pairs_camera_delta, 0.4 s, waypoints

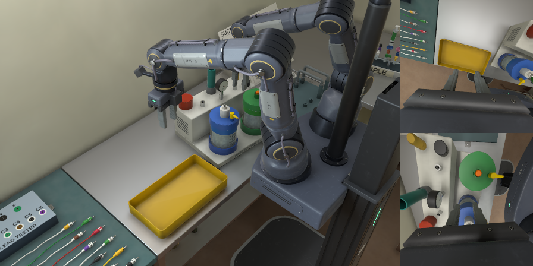R 144 -174 1500, 0 75 67, 80 40 -45, 30. L -95 -40 1244, 1 75 66, 56 -55 62, 39. Base. Camera 1121, 0 -75 -66

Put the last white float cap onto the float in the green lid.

R: position x=+91 y=-69 z=+103 rotation rx=-0.1 ry=-12.2 rz=-11.2 | L: position x=+0 y=+0 z=+0 rotation rx=-0.1 ry=+0.0 rz=+0.0 | base forward=+0 left=+0 turn_left=+0.0
